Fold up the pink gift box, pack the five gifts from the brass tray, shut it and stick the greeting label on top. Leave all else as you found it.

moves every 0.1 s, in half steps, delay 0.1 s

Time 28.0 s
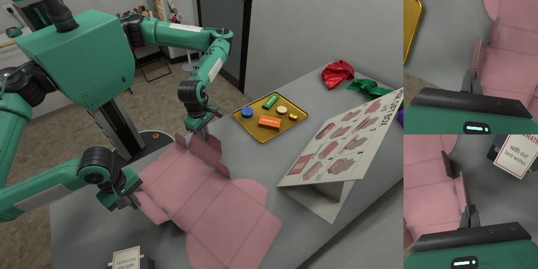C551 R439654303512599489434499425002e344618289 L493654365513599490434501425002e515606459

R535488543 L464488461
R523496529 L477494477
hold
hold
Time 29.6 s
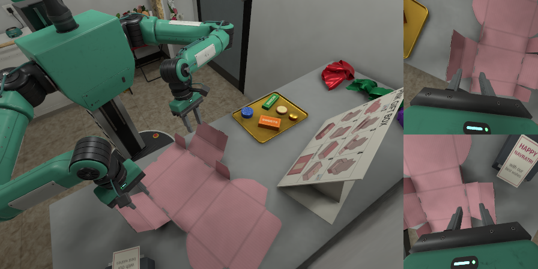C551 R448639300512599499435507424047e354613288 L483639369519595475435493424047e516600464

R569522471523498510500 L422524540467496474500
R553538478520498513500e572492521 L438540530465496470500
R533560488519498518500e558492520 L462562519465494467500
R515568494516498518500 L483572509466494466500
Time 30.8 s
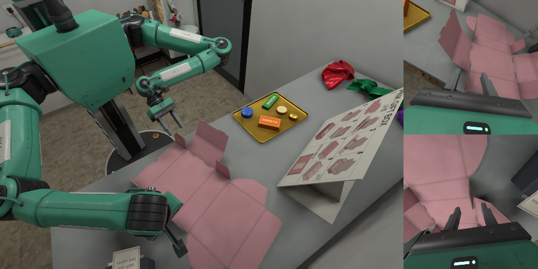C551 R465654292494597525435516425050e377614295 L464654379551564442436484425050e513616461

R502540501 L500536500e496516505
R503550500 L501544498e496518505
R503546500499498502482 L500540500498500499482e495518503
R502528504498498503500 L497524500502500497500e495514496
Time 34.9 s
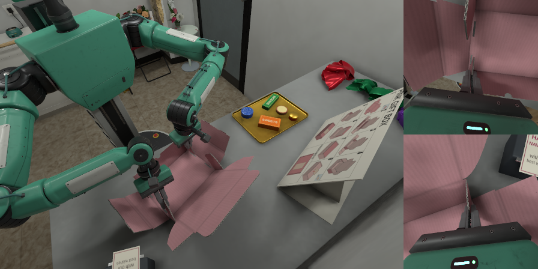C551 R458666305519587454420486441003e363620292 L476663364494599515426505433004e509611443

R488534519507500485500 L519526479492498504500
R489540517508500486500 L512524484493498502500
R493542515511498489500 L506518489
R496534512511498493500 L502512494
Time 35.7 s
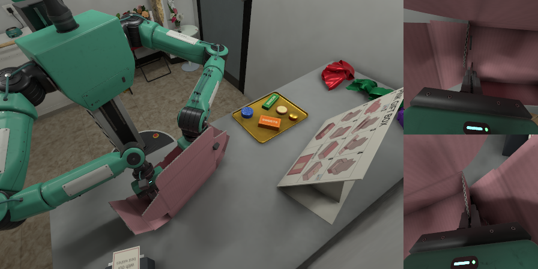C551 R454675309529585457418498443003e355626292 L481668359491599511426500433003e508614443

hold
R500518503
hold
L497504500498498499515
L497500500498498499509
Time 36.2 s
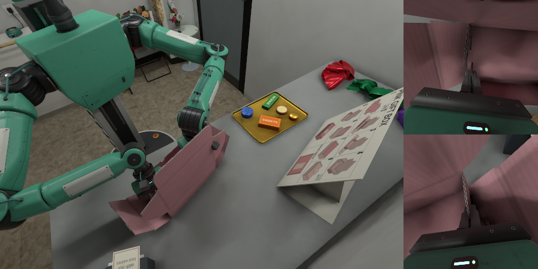C551 R454675309528586458418498442003e355626292 L481668359491599510426500433003e508614443

L497496500
L500488500500500500500
L500480503500500500513
L502458507497500498500
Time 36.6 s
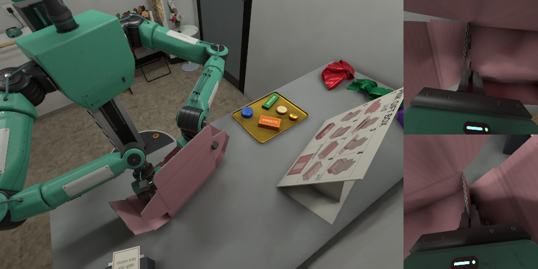C551 R454675309528586458418498442003e355626292 L480667359491599510426500432012e508614443

L510436513493498492500
L534432524484496482500e524460544
L558440533471494472505e531458573
L577450541463492463500
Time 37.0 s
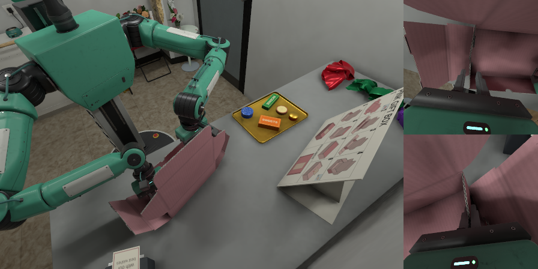C551 R454675309528586458418498442003e355626292 L484655362498600503427501431025e511608448

L586454543461490459500
L591456543459490458500
L589462545461492459500
L580486548471494469500
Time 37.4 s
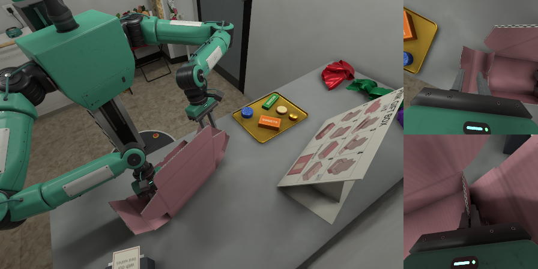C551 R454675309528586458418498442003e355626292 L502645371528593475432501426030e517602471

L566510549481496480500
L541514532490498490500
L516506512e500496520
Le502490501
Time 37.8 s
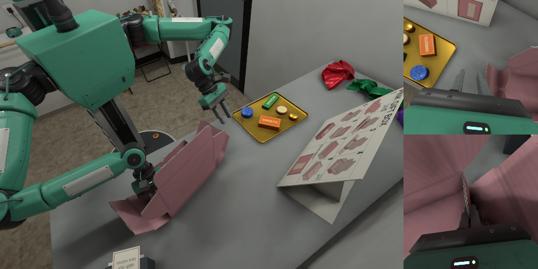C551 R454675309528586458418498442003e355626292 L516645380543582462435500424030e517605489

hold
hold
hold
L500550500
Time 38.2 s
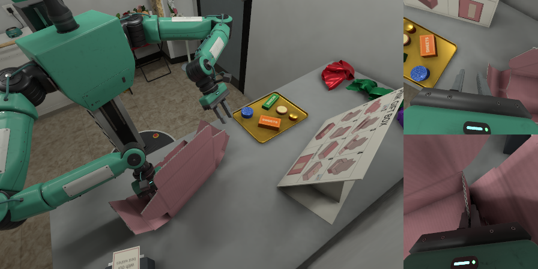C551 R454675309528586458418498442003e355626292 L516645380544582462435500424030e517603490

L498590496
L479556475
L458492454500500500507
L447460441
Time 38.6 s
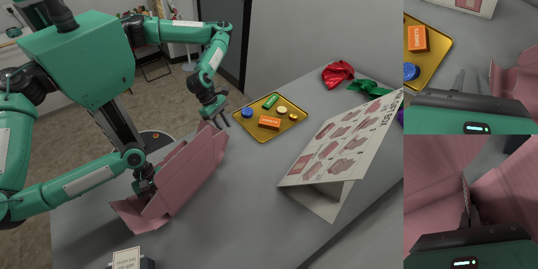C551 R454675309528586458418498442003e355626292 L513655376543582462435499424030e517609487

L446458439500500500515e499484420
L446466439e496480418
L444474438501500498510e492490417
L444490435e486502415
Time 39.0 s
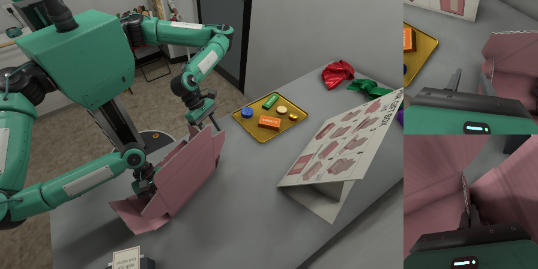C551 R454675309528586458418498442003e355626292 L502648363544582462435500424055e516606470

L446506437500502500514e480508418
L457528451
L469546465500500500505
L481556480
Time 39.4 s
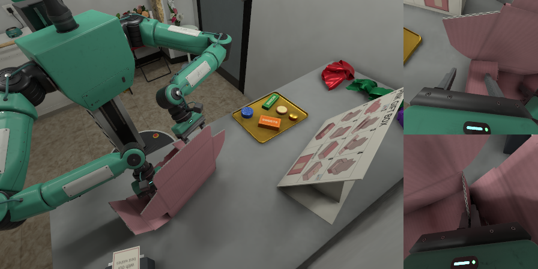C551 R454675309528586458418499442003e355626292 L492651351544582463435501424074e513608454

L487558487499500502494
L492546494
L497534498500502500493
L498528499e497508498
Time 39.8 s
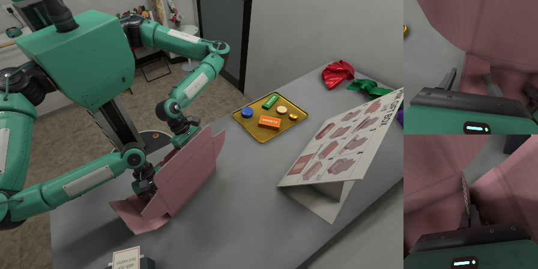C551 R454675309528586458418498442003e355626292 L489661348543582462435500424061e510615450

L500528500500500500493
L503526502
L505526507500500500478
L510522510
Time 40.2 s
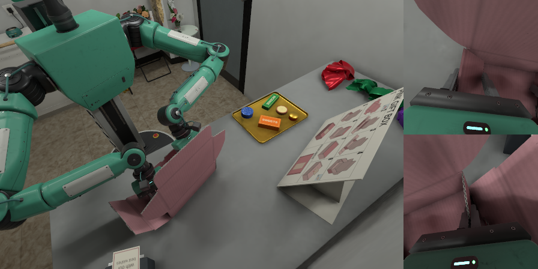C551 R454675309528586458418498442003e355626292 L489667349543582462435500424045e510617450

L504520508
L503516505
hold
hold
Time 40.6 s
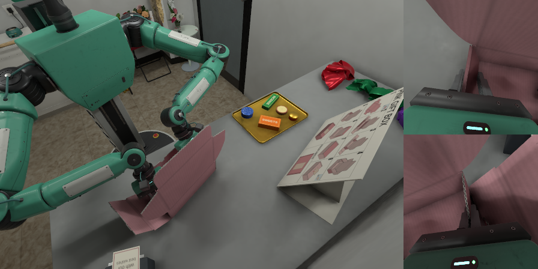C551 R454675309528586458418498442003e355626292 L491671350543582462435500424033e510619453

hold
L503498505500500500488
L508498509500500500468
L508498509
L502498501
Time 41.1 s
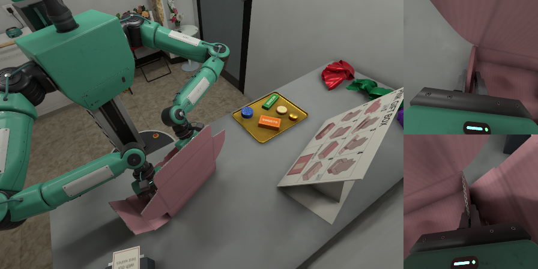C551 R454675309528586458418499442003e355626292 L492670351543582462435500424013e511619454

hold
hold
L501504498500498500497
L501510498
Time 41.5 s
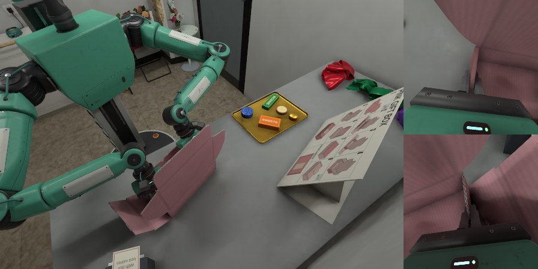C551 R454675309528586458418498442003e355626292 L492670352543582462434500425009e511619455

L501516498
L501522498
L501528498501498498509
L501534498
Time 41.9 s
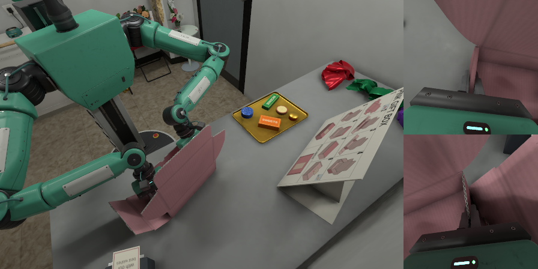C551 R454675309528586458418498442003e355626292 L492671352543582462434500425009e511620455

L501526498500500500509
hold
L501520498
hold
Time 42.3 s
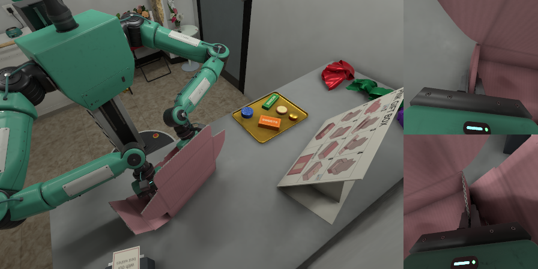C551 R454675309528586458418498442003e355626292 L492673352542583463435500424010e510621454

hold
hold
L501518498498500496505
hold
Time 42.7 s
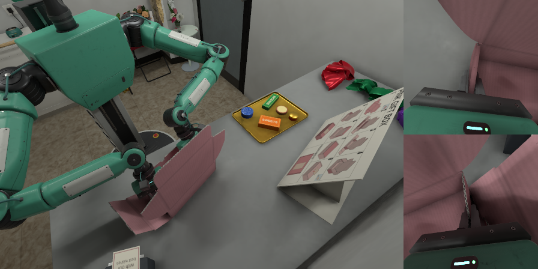C551 R454675309528586458418498442003e355626292 L492673352542583463435500424010e510621454

L502518497497500498505
L502520497
Le498504499
hold
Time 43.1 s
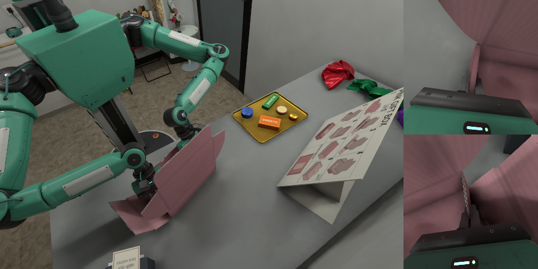C551 R454675309528586458418498442003e355626292 L492673352542583463435500424009e510621455

hold
L501522498498500496508
hold
hold
L502524497
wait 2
L501514498497500498514
L501506498497500498513
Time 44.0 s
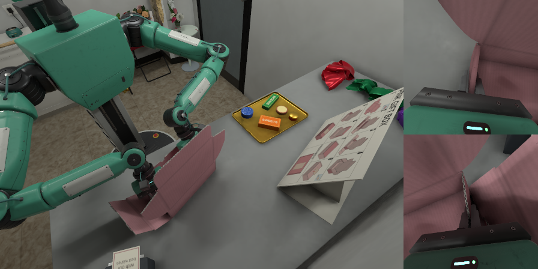C551 R454675309528586458418498442003e355626292 L492673352542583463435500424010e510620454

L501496498
L502488497
L501490498
hold
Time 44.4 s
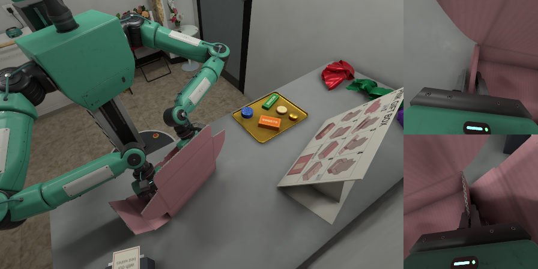C551 R454675309528586458418498442003e355626292 L492672352542583463434500425023e511620455

hold
L500498500
L500500500
L500506500
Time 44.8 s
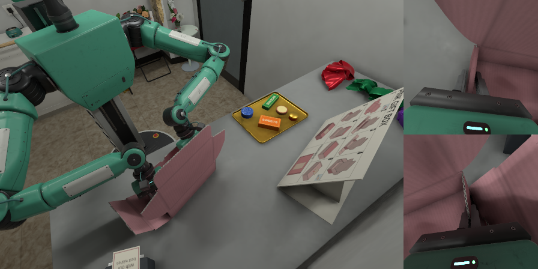C551 R454675309528586458418498442003e355626292 L492671352543582462434500424023e511619455

L500514500500500500497
L500518500500500500508
L502522501501500498497
L502520501
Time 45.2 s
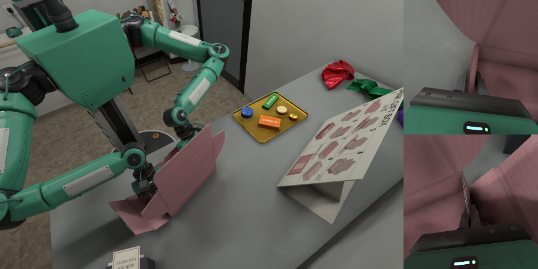C551 R454675309528586458418498442003e355626292 L492673352543582462434500424021e510620454

hold
L502518501497498498508
hold
hold
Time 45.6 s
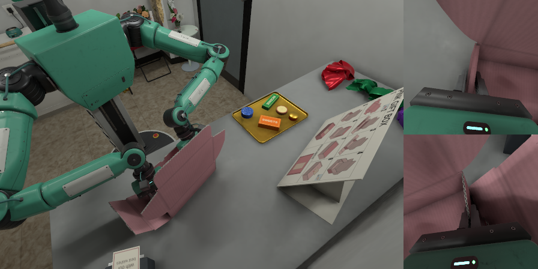C551 R454675309528586458418498442003e355626292 L492673352542583463435499424020e510621454

L503516500498500496497
hold
L504516501497500495497
hold
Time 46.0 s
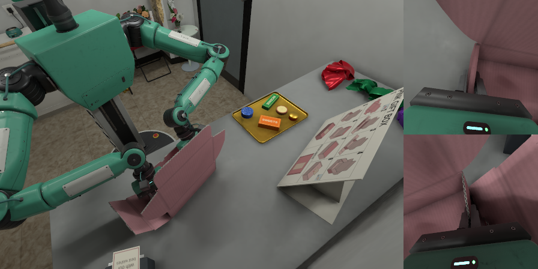C551 R454675309528586458418498442003e355626292 L492673352542583463434500425016e510621454

L503518500497498495497
hold
hold
L503518500498502496500
R502518501501498496515
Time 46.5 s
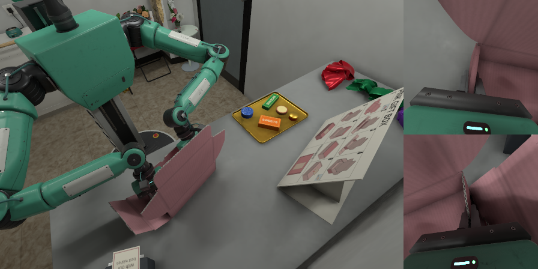C551 R454675309528586458418498442003e355626292 L492673352542583464435500424012e510621454

R502516501501498496509
R500512503
R500504503500500497500
R499492502
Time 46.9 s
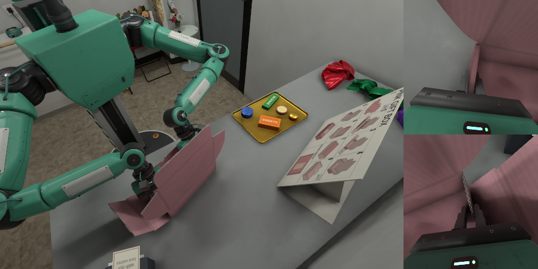C551 R454675309528587459419499442018e355626292 L492673352542583464435500424012e510621454

R499454502
R496410502500500497515
R485394496498498499514
R472402480498494499515
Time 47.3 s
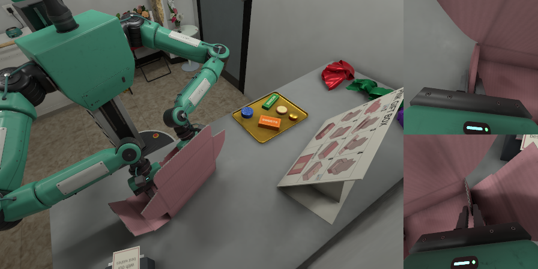C551 R454665309530586459419500442015e355622291 L492673352542583464435500424012e510621454

R451422456497488498500
R431442435495482496500
R421454425495478496500
R418460423495478496500
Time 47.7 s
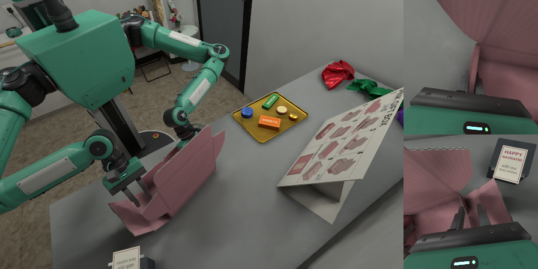C551 R444648301535584459424500435030e340612287 L492673352542583464435500424011e510621454

R423480424495482496500
R429506429497488498500
R454514451498494499500
R482506481
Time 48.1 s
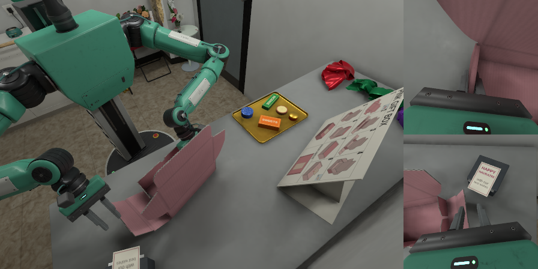C551 R427644284543582462434500425030e312605289 L492673352542583464435500424011e510621454

hold
R502500501
hold
hold
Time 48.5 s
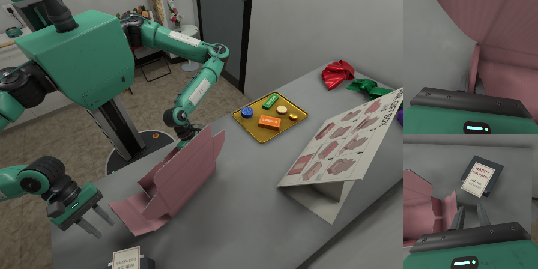C551 R424644281543582462434500425030e309605290 L492673352542583464435500424011e510621454

hold
hold
R502500501
hold
R502500501
hold
R502500501
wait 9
R500556497
R500600497500498500500
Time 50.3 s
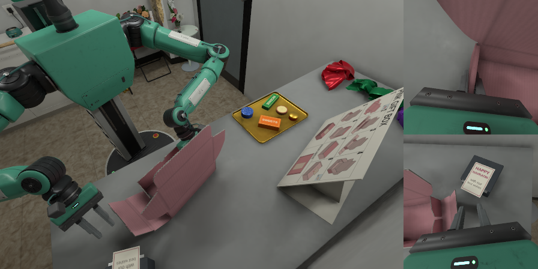C551 R424646281543582462434500425030e309605290 L492673352542583464435500424011e510621454

R523562516
R551494535498500499506
R567458545
R565456546500500500510
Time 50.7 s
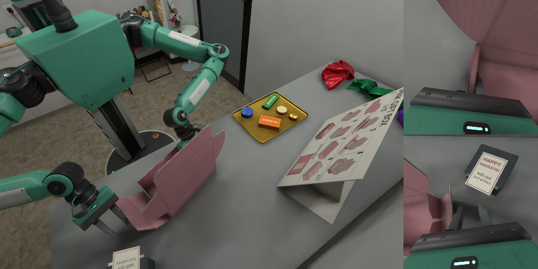C551 R431655285544582462435500424036e314610290 L492673352542583464435500424011e510621455

R563462550
R562468557500500500510
R559484564
R558500566500500500513
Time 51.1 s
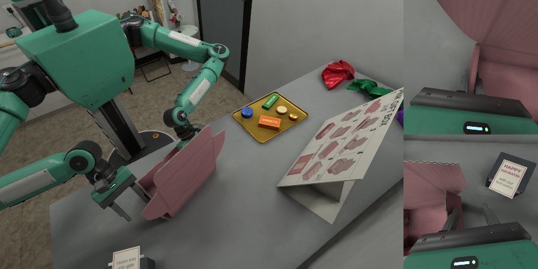C551 R443648295544582463435500424056e332612287 L492673352542583464435500424011e510621454

R548522556
R535542543500500500506
R522556530
R515560520500498500495
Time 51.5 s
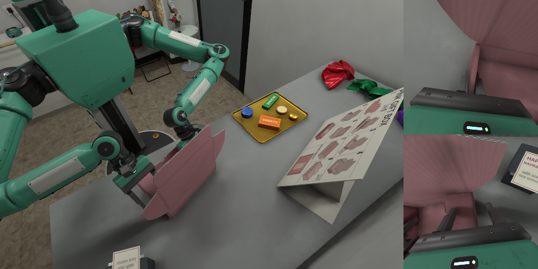C551 R454653307543582462434500425074e346617288 L492673352542583464435500424011e510621454

R509552512
R503538505500500500493
R500530503
R500528500502500501492
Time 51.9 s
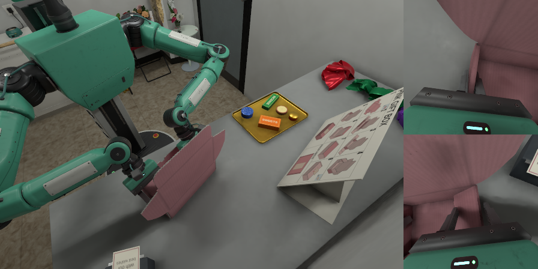C551 R456663310544582462435500424062e349622290 L492673352542583464435500424011e510621454

R498526499
R497526498500500500490
R493524492500500500490
R492522491500498500488
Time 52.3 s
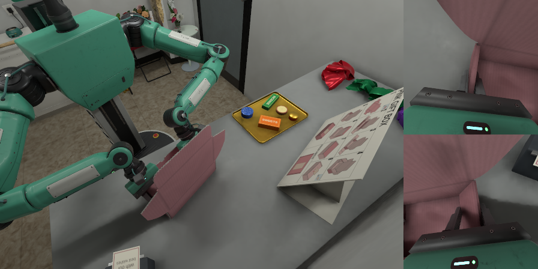C551 R455668309544582462434500424044e348624290 L492673352542583464435500424011e510621454

R493514492
hold
hold
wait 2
R497500495500502500488
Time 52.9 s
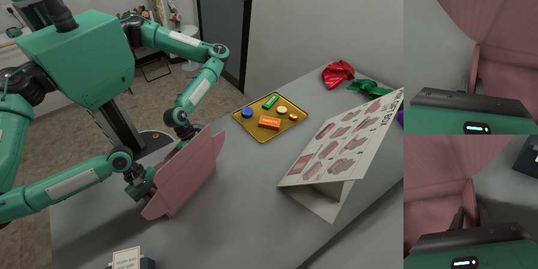C551 R454671308544582463435500424033e346625291 L492673352542583464435500424011e510621454

R493500492500502500468
R497498495
R500498503500498500500 L501516498
hold
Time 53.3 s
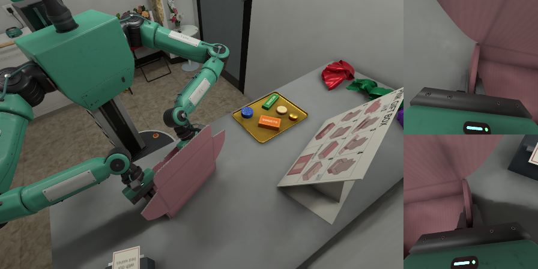C551 R453671306543582462434500425009e344625290 L492673352542583464435500424011e510621454

hold
R503504502501498498508
R503510502
R503516502
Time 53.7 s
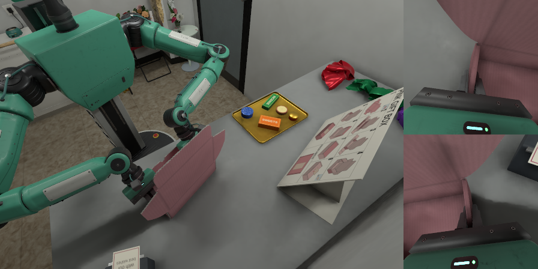C551 R453671306543582461434499425008e344624290 L492673352542583464435500424011e510621454

R503524502502498501508
R502528504
R503530502
R503530502
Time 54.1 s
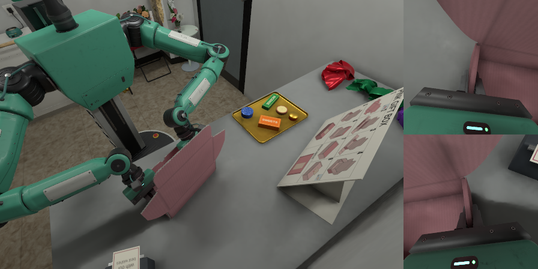C551 R453672306543582462434499425010e344625290 L492673352542583464435500424011e510621454

R503528502
R503526502500498497500
hold
hold
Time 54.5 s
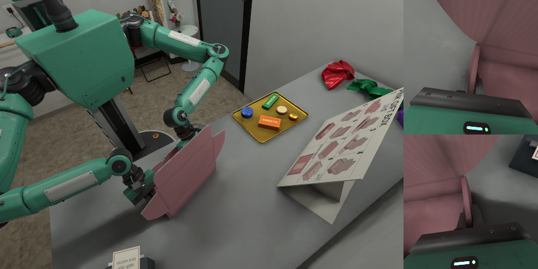C551 R452673306542583463434499425010e344625291 L492673352542583464435500424011e510621454

hold
hold
hold
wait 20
R504514501498498496516 L503508500497500495515
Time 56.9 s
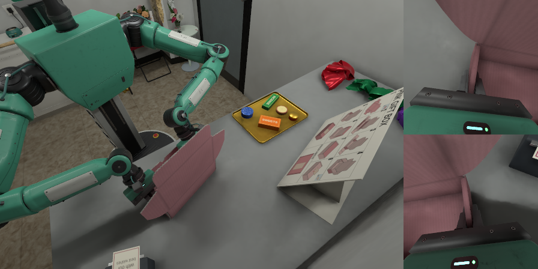C551 R452673306541583463434499425010e344625291 L492673352542583464435500424011e510621454

R504504501 L502500501
R503490500 L502488501e503490500
R503472500495500496505 L502470501497500498504e504480498
R500436500 L499434502e507468498
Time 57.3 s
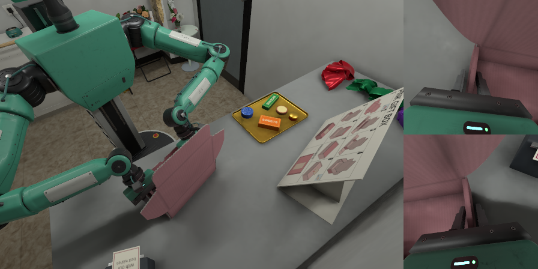C551 R453672306542583463435500424031e344625290 L492671352543582463435500424030e511620454

R494404501500500500500 L499408507e510456500
R477396490507500508500 L505410519e513452510
R457406477515500517506 L514430531e513466526
R437418463521500525500 L522454546e514480544
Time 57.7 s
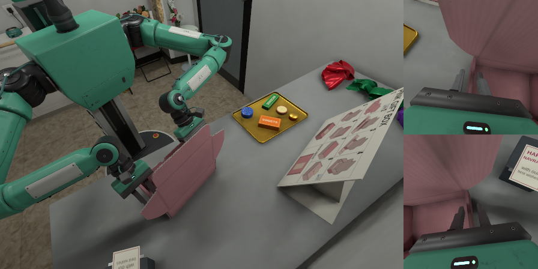C551 R450653304539585466435500424037e344617288 L493654354543582462435500424030e513611456

R424430458526500531504 L531474558e516486564
R429444461525500530500 L543486565502500501500e514488572
R442454470520500526500 L553492565505500504507e512492578
R459470478515500520500 L569498565505498507500e508492580
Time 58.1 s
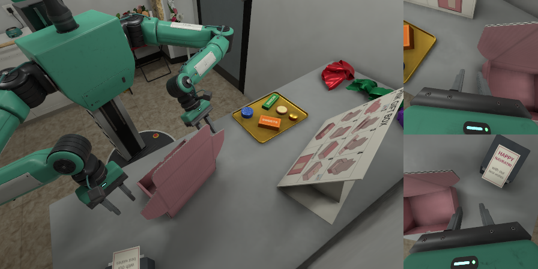C551 R435638296521596482435500424041e336606286 L501648366543582463434500424034e516607469

R474480485510500513500 L582504567507498508506e504490582
R487490494 L592506568508500509500e501488582
R496496502502500501500 L596508568509500512506
L599508568509500512500
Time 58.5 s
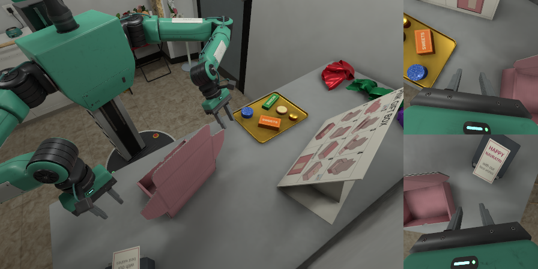C551 R430635293513598489435500424041e334603286 L519649380538587468435500424049e517604487

L602510568509500512507
L600510567510498510500
L598508567510498510506e495488532
L598508567510500510500
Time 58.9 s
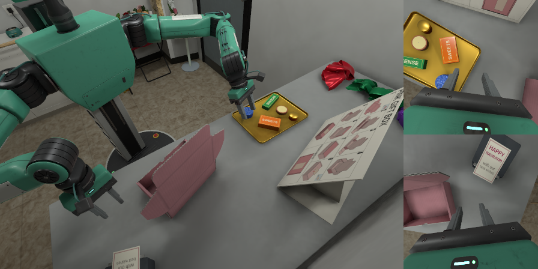C551 R430635293513598489435500424041e334603286 L542652395530592474435500424062e516604500

L599508568510500510506
L599510568510498510500
L600508567510498510506
L598508567510500510500
